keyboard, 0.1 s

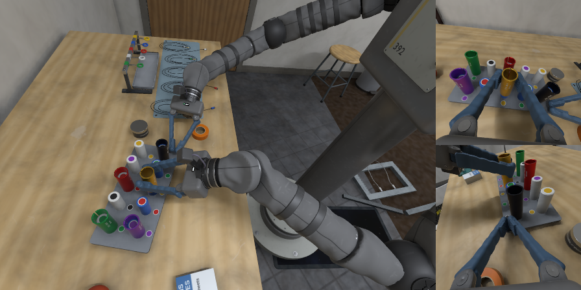R -71 532 377, -20 49 -85, -97 0 22, 0. L -120 470 242, -89 44 12, 13 0 99, 28. Camera 563, 9 79 60, 99 -11 0

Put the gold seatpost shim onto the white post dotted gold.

L> r12 x9
